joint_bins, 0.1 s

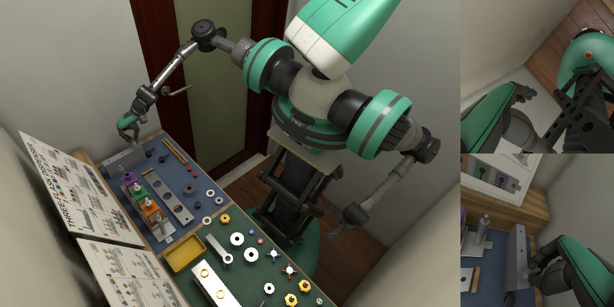R joints 31 94 -49 101 56 -47 61, 438 -543 995, 0 0 -100, 83 -56 0, 3, tips 15 36 124, 24 54 125, 6 53 125, -10 40 62, -21 39 56. L joints -57 16 9 135 -149 103 -89, 26 209 834, -37 -74 -56, 25 -66 71, 96, tips 15 12 123, 21 -106 124, 4 -106 125, -13 -107 122, -28 -104 102. Torso joints 369. Base. Camera 716 332 1846, -45 -47 -76, -72 70 0

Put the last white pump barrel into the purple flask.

128 128 128 128 128 128 128 0 128 128 128 128 128 128 128 128 128 128 128 126 128 128 128 128 128 128 128 128 128 128 255 128 128 128 128 128 128 128 128 128 128 128 128 128 128 128 128 128 128 128
